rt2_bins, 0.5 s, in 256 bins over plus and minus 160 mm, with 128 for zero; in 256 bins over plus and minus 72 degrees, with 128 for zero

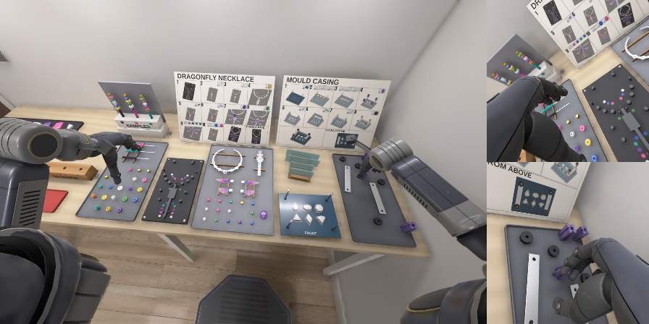R 542 -397 85, -1 0 -100, 77 -63 -1, 31, tips 15 23 125, 24 69 126, 6 70 126, -10 40 66, -21 39 59. L 404 368 230, 0 0 -100, -100 0 0, 96, tips 15 12 123, 21 -106 124, 4 -106 125, -13 -107 122, -28 -104 102. Base. Camera 107 7 664, 60 5 -80, 9 -100 0

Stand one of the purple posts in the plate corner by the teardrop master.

0 150 98 121 128 128 117 172 128 128 128 128 128 128 128 128 128 128 128 128 128 128 128 128 128 128 128 128 128 0 128 128 128 128 128 128 128 128 128 128 128 128 128 128 128 128 128 128
